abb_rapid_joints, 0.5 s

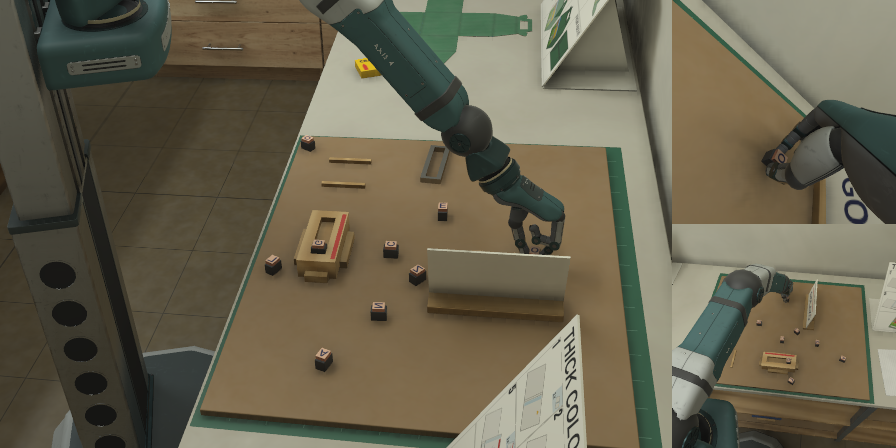R joints 30 81 56 5 -6, 692 -351 34, -2 -5 -100, 90 -43 0, 5, tips 15 32 124, 16 60 125, 7 44 72. Torso joints 841. Base. Camera 282 -1461 960, 7 80 -59, 99 -13 -6
MoveAbsJ [30.0,81.4,55.9,5.4,-5.6], vmax, fine, tool0;
g_MoveTo 5.1;
Set_thumb [15.0,32.0,124.2];
Set_index [15.6,60.4,125.4];
Set_middle [6.7,43.9,71.8];
Set_torso [840.9];
Set_base [0.0,0.0,0.0];

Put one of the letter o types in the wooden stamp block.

MoveAbsJ [31.1,80.9,58.9,2.0,16.6], vmax, fine, tool0;
g_MoveTo 1.9;
Set_thumb [15.1,34.0,123.7];
Set_index [15.8,58.6,124.8];
Set_middle [6.7,43.7,72.1];
